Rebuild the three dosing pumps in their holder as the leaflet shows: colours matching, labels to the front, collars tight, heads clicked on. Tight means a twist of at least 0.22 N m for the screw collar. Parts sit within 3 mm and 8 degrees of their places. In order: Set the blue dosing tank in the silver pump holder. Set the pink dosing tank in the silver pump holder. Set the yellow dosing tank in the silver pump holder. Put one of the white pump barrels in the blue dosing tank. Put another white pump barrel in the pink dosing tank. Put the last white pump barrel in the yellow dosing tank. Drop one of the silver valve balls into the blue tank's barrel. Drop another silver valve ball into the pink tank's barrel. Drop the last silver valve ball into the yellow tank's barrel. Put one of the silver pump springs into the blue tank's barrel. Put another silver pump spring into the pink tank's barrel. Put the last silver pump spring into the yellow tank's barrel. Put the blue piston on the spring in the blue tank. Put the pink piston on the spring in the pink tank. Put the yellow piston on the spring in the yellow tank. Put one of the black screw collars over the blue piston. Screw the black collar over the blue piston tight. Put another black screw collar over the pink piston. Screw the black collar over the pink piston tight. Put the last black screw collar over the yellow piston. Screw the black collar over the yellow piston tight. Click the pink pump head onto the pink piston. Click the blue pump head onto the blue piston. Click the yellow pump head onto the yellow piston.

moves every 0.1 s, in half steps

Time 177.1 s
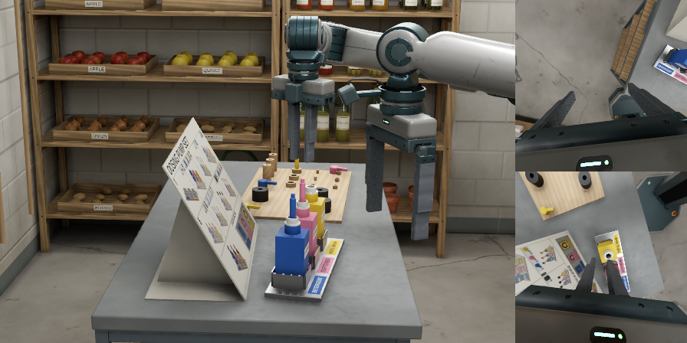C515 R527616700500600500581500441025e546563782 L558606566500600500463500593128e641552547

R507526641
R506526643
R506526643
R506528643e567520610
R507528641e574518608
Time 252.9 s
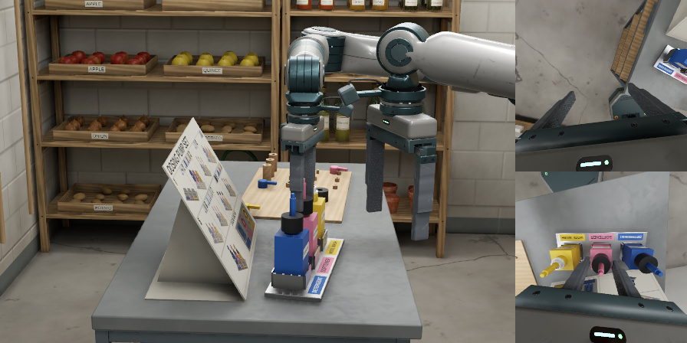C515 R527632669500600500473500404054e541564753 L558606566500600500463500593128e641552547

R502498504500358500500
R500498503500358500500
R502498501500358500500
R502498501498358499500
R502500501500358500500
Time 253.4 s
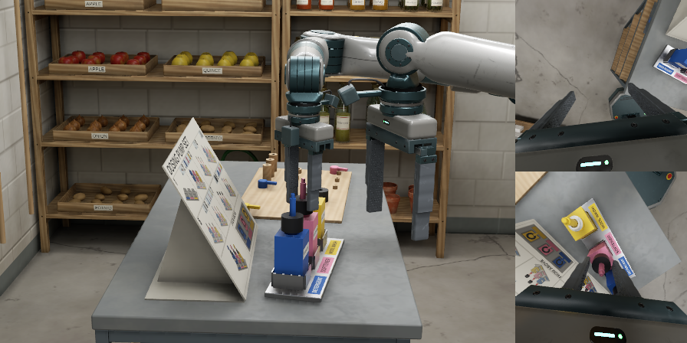C515 R527632669500600500561500421054e541566753 L558606566500600500463500593128e641552547

R502500501500358500500e500508497
R502498501500358500500
R502496501500358500500
R503496503500358500500
R503498503500358500500
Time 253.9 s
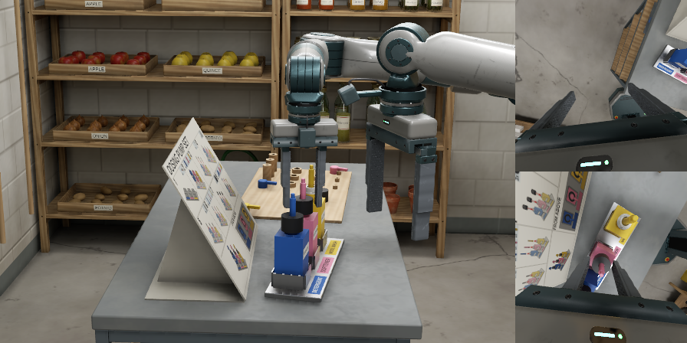C515 R527632669500600500597500523054e541567753 L558606566500600500463500593128e641552547

R502500504500358500500
R500500503500358500500e500504497
R502498501500358500500
R502498501500358500500
R503498503501358498500
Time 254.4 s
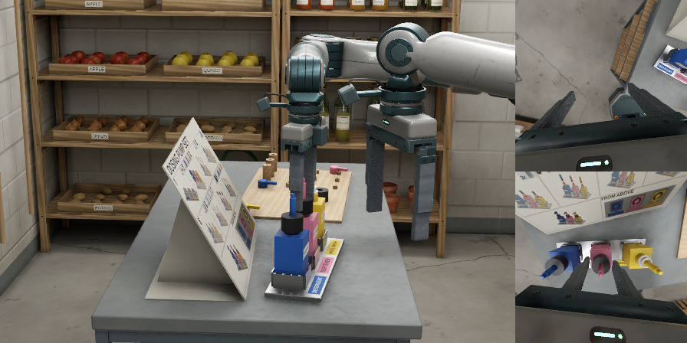C515 R527632669499600500530500595054e541568754 L558606566500600500463500593128e641552547

R503498503501358498500
R502498501500358500500
R502498501500358500500
R502500501500364500500
R500498503500404500500
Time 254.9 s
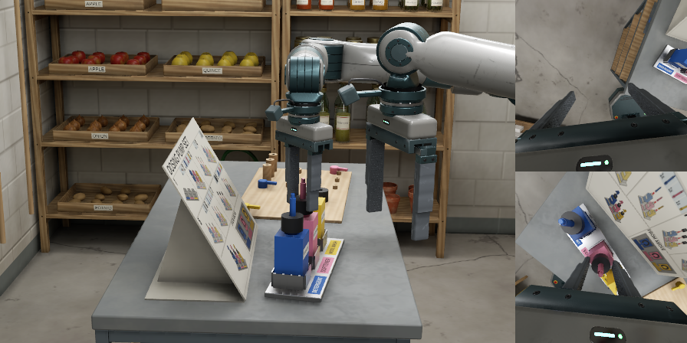C515 R527633669500600500435500576054e541570753 L558606566500600500463500593128e641552547

R502498501500448500500
hold
hold
hold
R500498503500500500479
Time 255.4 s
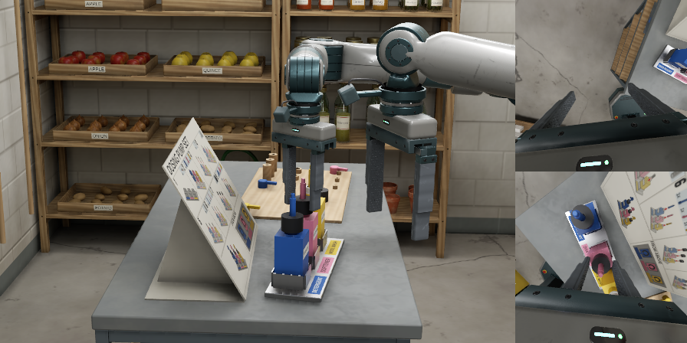C515 R527632669500600500425500566050e541570753 L558606566500600500463500593128e641552547

hold
hold
R503498503
R503498503500508500500
R503498503500546500500e499494494
R503498503500590500500
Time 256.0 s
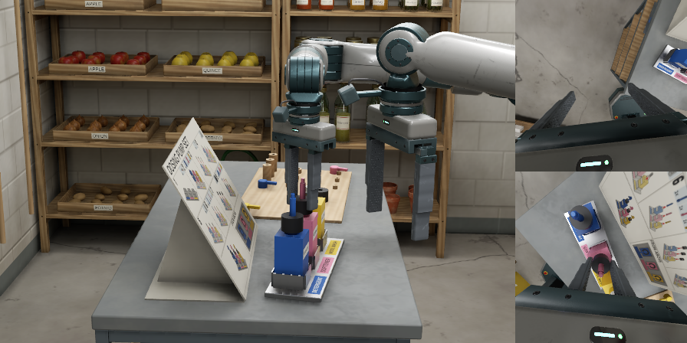C515 R527632669500600500427500568042e541570753 L558606566500600500463500593128e641552547

R503498503500624500500
R503498503500638500500
R500498503500642500500
R500498503500642500500
R500498503500642500500e501492496
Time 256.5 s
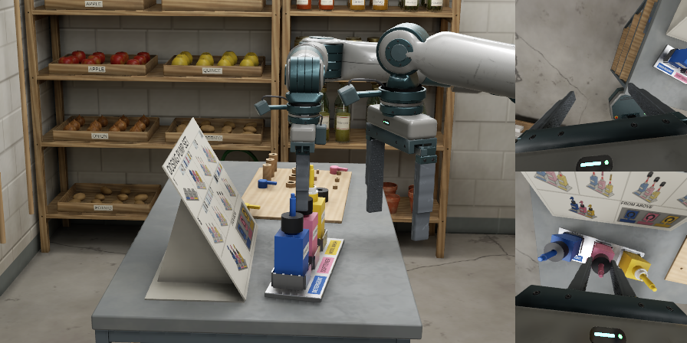C515 R527633669500600500518500598042e541569754 L558606566500600500463500593128e641552547

R503498503500642500500
R503498503500642500500
R503498503500642500500
R502498504500642500500
R502498504500642500500
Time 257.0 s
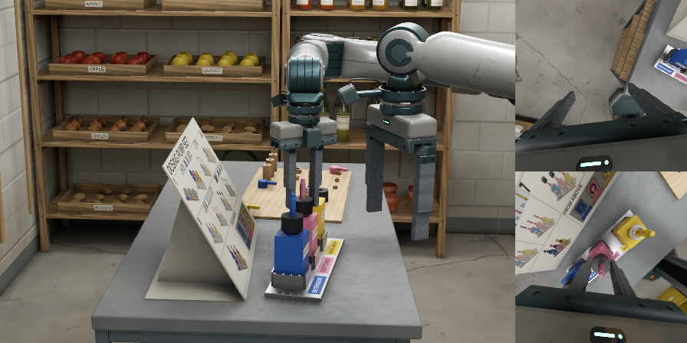C515 R527633669500600500589500545042e541567754 L558606566500600500463500593128e641552547

R502498504500642500500
R503498503500642500500e499494492
R502500501501642498500
R502498501501642498500
R502498501500642500500
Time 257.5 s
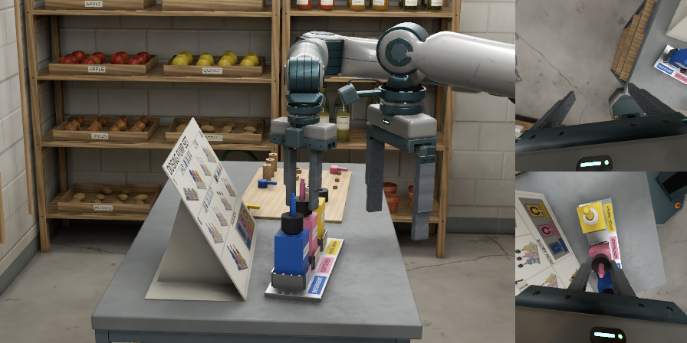C515 R527633669500600500578500438042e541566754 L558606566500600500463500593128e641552547

R503498503502642501500e501492493
R502498504500644500500
R502498504500644500500
R502498504500644500500
R502498504503642500500e501490490
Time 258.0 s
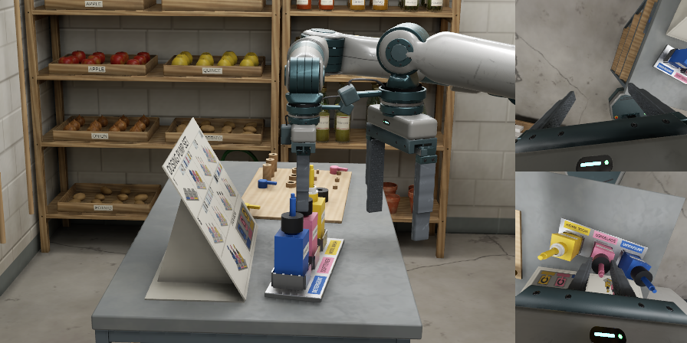C515 R527633669500600499486499401042e541565754 L558606566500600500463500593128e641552547

R503498503503642500500
R500500503501638498500
R500500503500600500500
R502500504500556500500
hold
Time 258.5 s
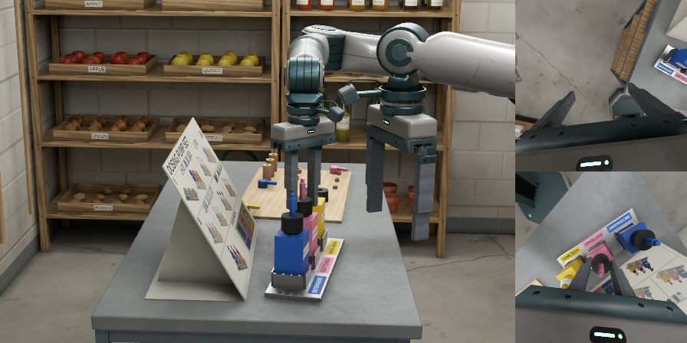C515 R527633669500600500419500442042e541563754 L558606566500600500463500593128e641552547

hold
hold
hold
R503498503500504500512
hold
hold
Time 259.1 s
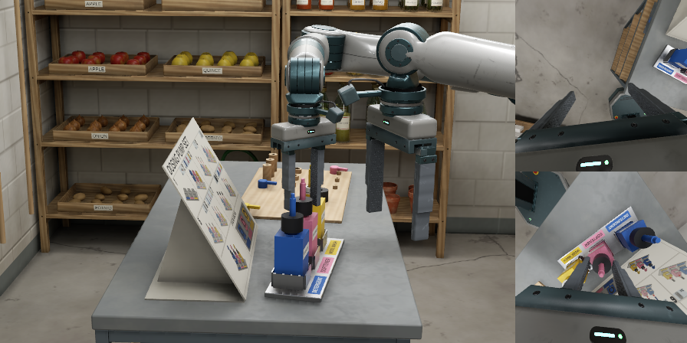C515 R527633669500600500417500444054e541563754 L558606566500600500463500593128e641552547

hold
R502488501
R502470501
R502438501
R502404501
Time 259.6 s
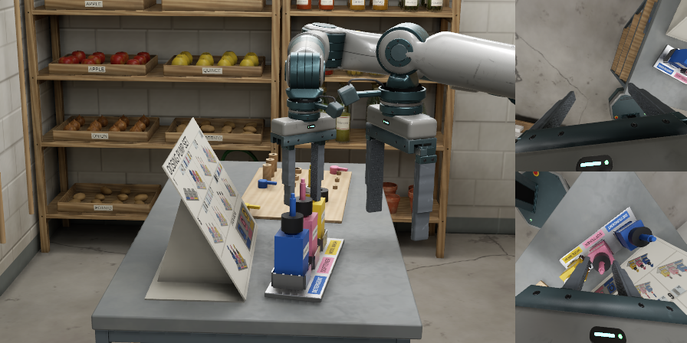C515 R527629669500600500417500445054e541561754 L558606566500600500463500593128e641552547

R503380513500492500500
R507374532500478500500
R511394564501454498500e514452548
R517432598501430498500e515476582
R520470623501412498503e515502607
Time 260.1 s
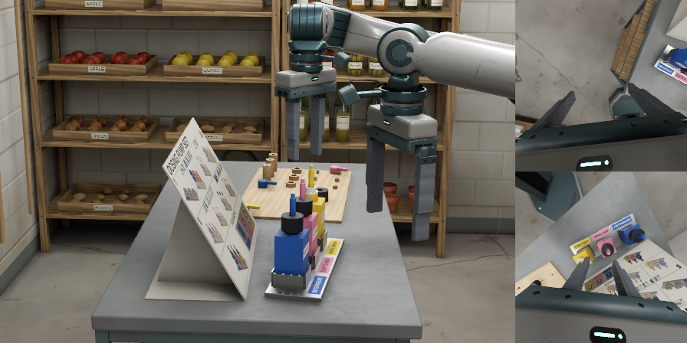C515 R528608675500600500427500432054e544550761 L558606566500600500463500593128e641552547

R522500636500402500500e518524622
R522520639500400500500e523536626
R522532636500400500500
R522538636501400498500
R523542634501402498500
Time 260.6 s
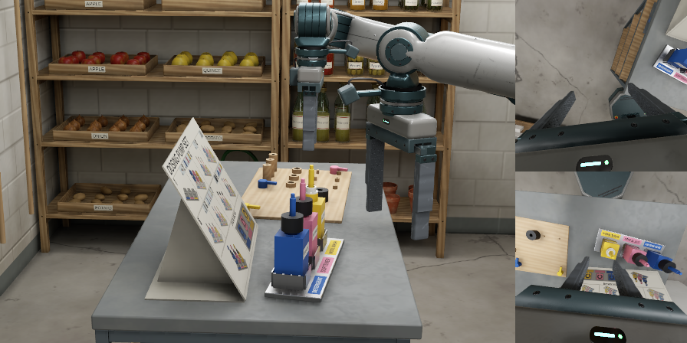C515 R532610703499600500488499401057e549557789 L558606566500600500463500593128e641552547

R523540634501402498500
R523542634501402498500
R523540634500402500500
R523542634500402500500e575532610
R522542633502400501500
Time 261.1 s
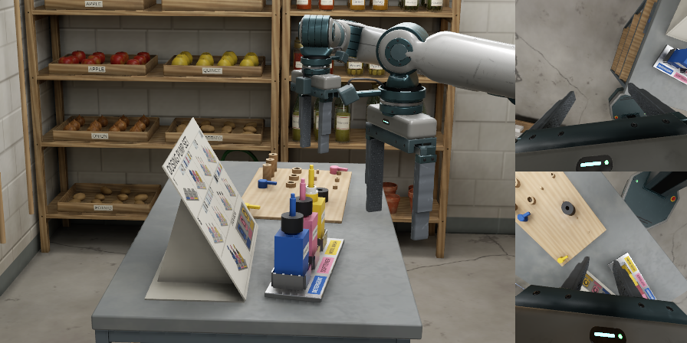C515 R536618731500600499556500417057e562566814 L558606566500600500463500593128e641552547

R523542631503400500500
R523544629501402498500
R523550629501404498500
R522560623500408500500
R522572617500412500500
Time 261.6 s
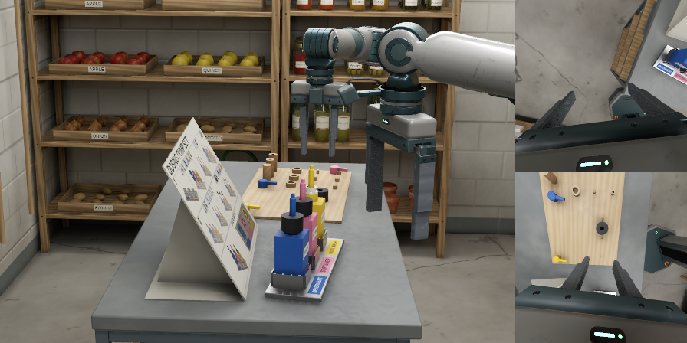C515 R540630761500600500598500481057e582572835 L558606566500600500463500593128e640552547

R519580602500424500500
R516588584502438501500
R511586559502456501500
R508578538502470501500
R505560519
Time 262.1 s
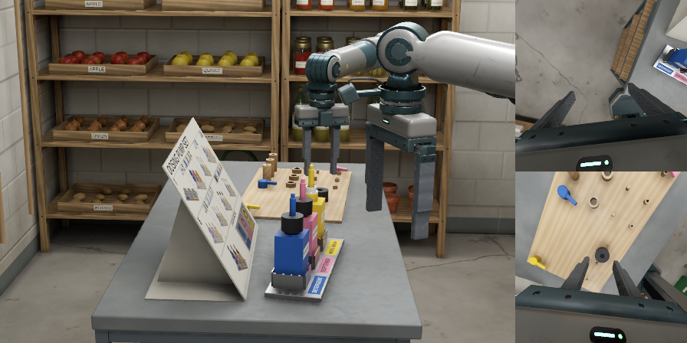C515 R543648778500600500597500524057e596576844 L558606566500600500463500593128e640552548

R505542509500492500500
R503524503
hold
R503502500
hold
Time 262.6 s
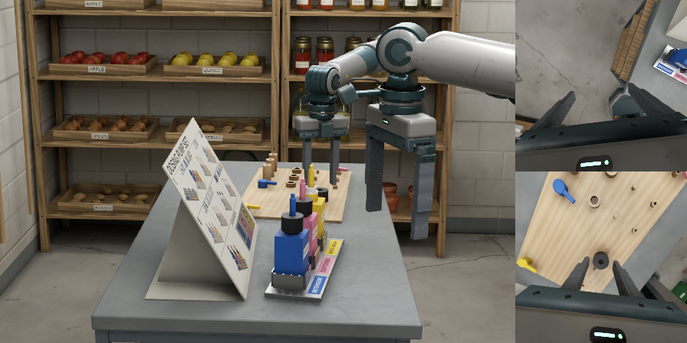C515 R543654779500600500596500527057e597577845 L558606566500600500463500593128e640552548

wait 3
R503498497
hold
hold
R503498497
hold
hold
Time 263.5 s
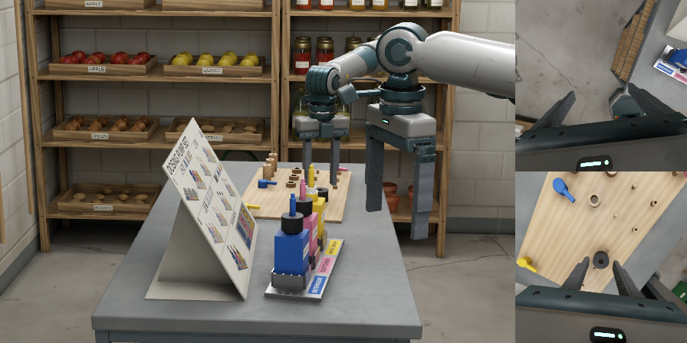C515 R543654779500600500596500527057e597577845 L558606566500600500463500593128e640552548

hold
R503508500
R504520498
R504530498
R501532498
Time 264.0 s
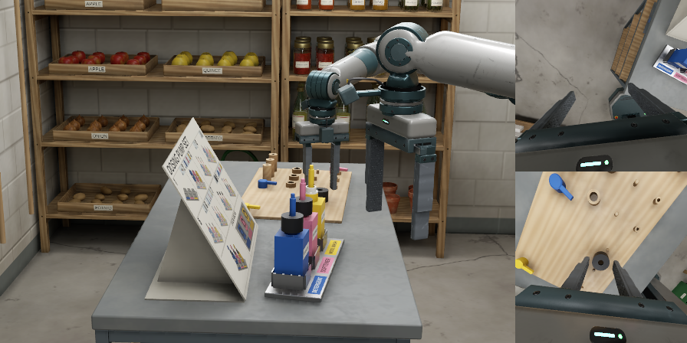C515 R543658779500600500596500527057e596577844 L558606566500600500463500593128e640552548

R501530498
R501526498
R503518500
hold
hold
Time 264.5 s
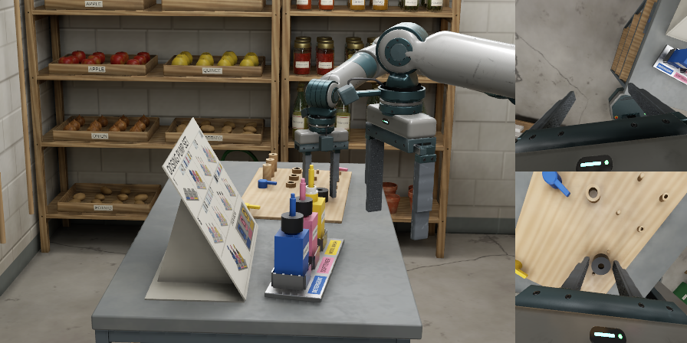C515 R543662779500600500596500527057e596578844 L558606566500600500463500593128e640552548

hold
R503498500500500500476
hold
hold
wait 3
R501478498
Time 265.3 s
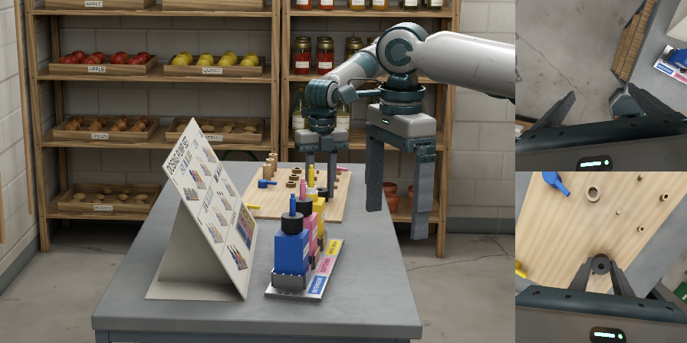C515 R543662779500600500596500527042e596578844 L558606566500600500463500593128e640552548

R502456494502496501500
R500426479502484501500
R498406462500472500500
R495404446500462500500
R493416437500456500500e446484468 Le496504502
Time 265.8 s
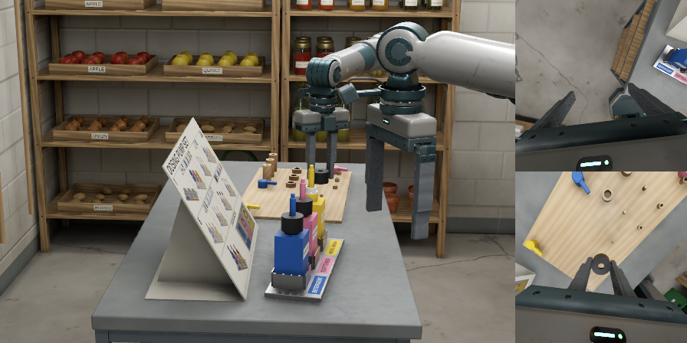C515 R542647772499600500591501542042e593577842 L558606566500600500463500593128e640552548

R493432434500452500500
R493442434501452498500
R494450435501452498500
R494454435500452500500
R494460435500452500500
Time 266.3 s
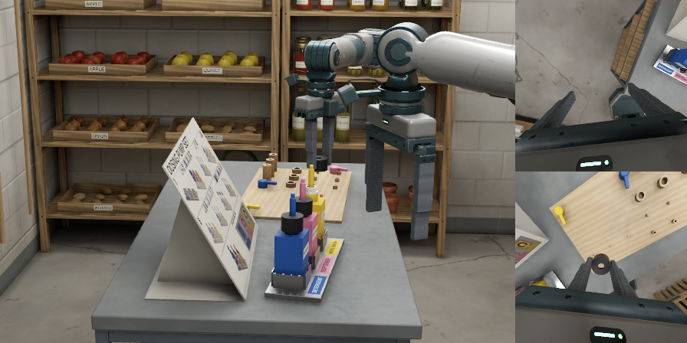C515 R540635759500600500571500571042e581574834 L558606566500600500463500593128e640553547

R494462435500452500500
R494464432500452500500
R494466432500452500500
R493468434500452500500
R494468435497452500500
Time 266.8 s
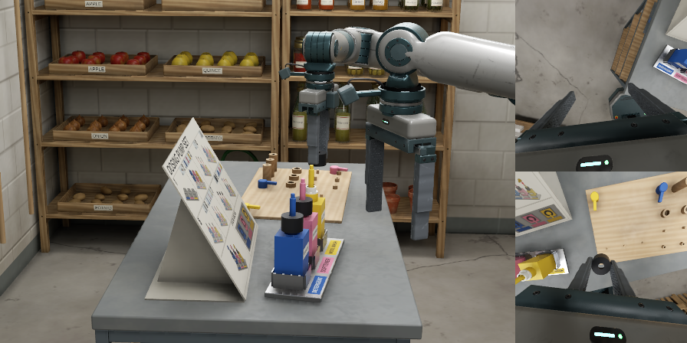C515 R539629745500600500542500591042e570571824 L558606566500600500463500593128e640553547

R494468435497452500500
R494468435499452502500e454482443
R494470435500452500500e453480440
R495470434500452500500
R494470435500452500500
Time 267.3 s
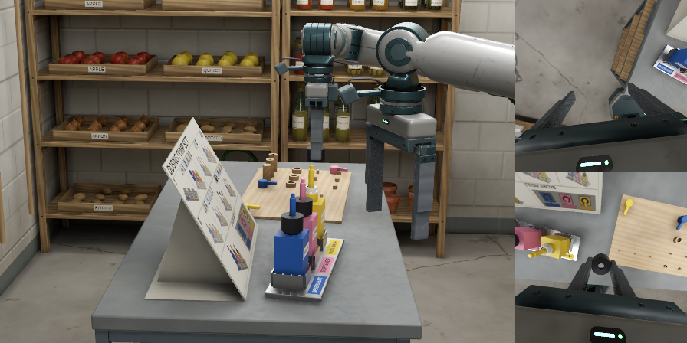C515 R537622731500600500507500600042e561568813 L558606566500600500463500593128e640552547

R493468434499452502500
R493468434499452502500
R494468435500452500500
R494468435500452500500
R494470435500452500500
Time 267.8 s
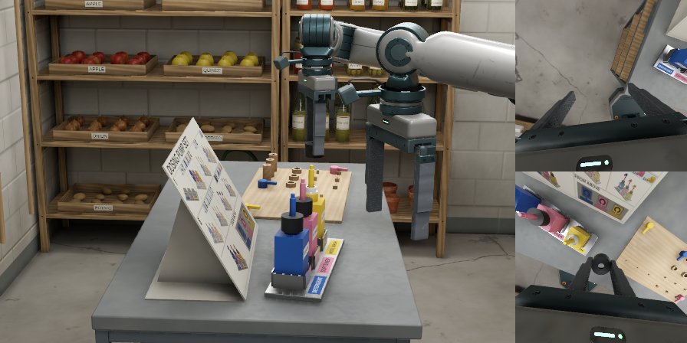C515 R535616717500600500472500596042e554565800 L558606566500600500463500593128e640552547

R494470435499452502500
R494470435499452502500e473480433
R494470435499452502500
R494472435500452500500
R494476435500452500500
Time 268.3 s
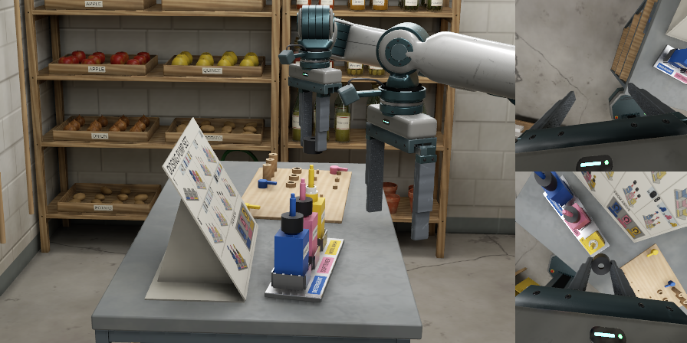C515 R534611705500600500444500583042e548561787 L558606566500600500463500593128e640553547

R494486438499454502500
R495508449499462502500
R498530465499474502500
R500546482500486500500
R501552493
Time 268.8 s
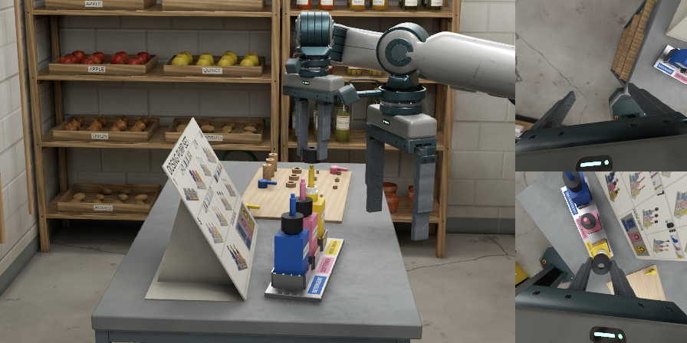C515 R533613695500600500425500566042e545563777 L558606566500600500463500593128e640553547

R500548500
R502540501
R502524501
hold
R503502503
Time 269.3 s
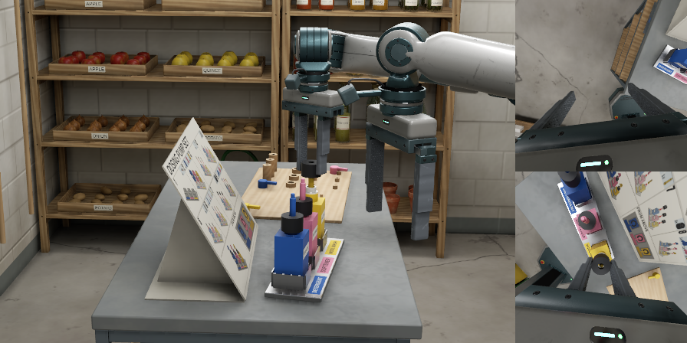C515 R532621694500600500424500565042e544567778 L558606566500600500463500593128e641553547

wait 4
R500498503
hold
hold
hold
R503502503
R503508503
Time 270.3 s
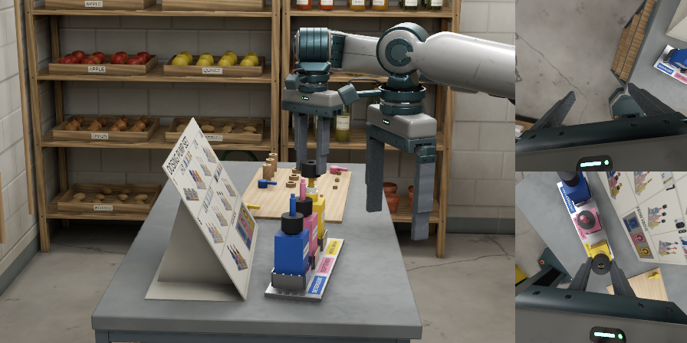C515 R532622695500600500424500565042e545567778 L558606566500600500463500593128e641553547

R503514503
R503520503
R503528503
R504536501
R503536500
